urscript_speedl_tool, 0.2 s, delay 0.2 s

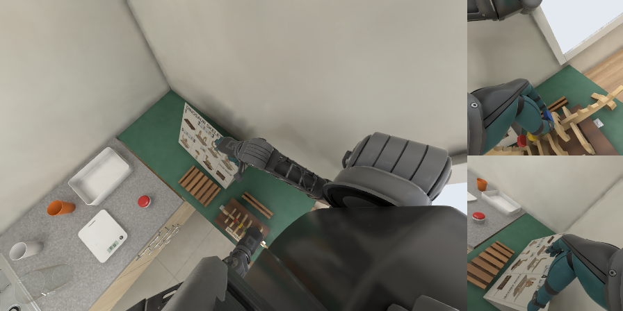R -24 640 206, 0 100 0, -77 0 64, 96, tips 15 -12 123, 21 106 124, 4 106 125, -13 107 122. L 81 779 -106, 2 100 2, -63 3 -78, 10, tips 16 -28 125, 15 -61 126, 7 -45 65, -10 -42 57. Base. Camera 977, 0 95 31, 100 0 0

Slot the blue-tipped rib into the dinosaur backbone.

speedl(in_tool([0.000, 0.000, 0.000, 0.00, 0.00, 0.00]), a=5) # right
rq_move(0) # right
set_thumb([0.000, 0.000, 0.000]) # right
set_index([0.000, 0.000, 0.000]) # right
set_middle([0.000, 0.000, 0.000]) # right
set_ring([0.000, 0.000, 0.000]) # right
speedl(in_tool([-0.002, 0.002, 0.060, 0.00, 0.00, 0.00]), a=5) # left
rq_move(255) # left
set_thumb([0.000, 0.000, 0.000]) # left
set_index([0.000, 0.000, 0.000]) # left
set_middle([0.000, 0.000, 0.000]) # left
set_ring([0.000, 0.000, 0.000]) # left
set_base([0.000, 0.000, 0.00])
